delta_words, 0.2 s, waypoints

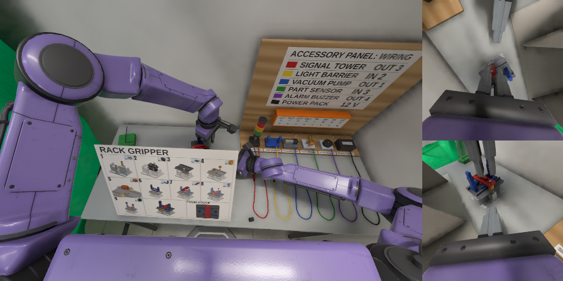R 53 644 325, -76 46 45, 51 0 86, 0. L -8 583 365, 2 100 -2, -58 0 -82, 13. Base. Head 1 58. Camera 1538, 0 84 54, 100 0 0

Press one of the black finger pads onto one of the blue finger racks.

R right 41 up 19 away 8 tipnear 2 ccw 4 tipright 3 open 1 L right 11 down 6 near 8 tipnear 2 ccw 2 tipright 3 B500500500
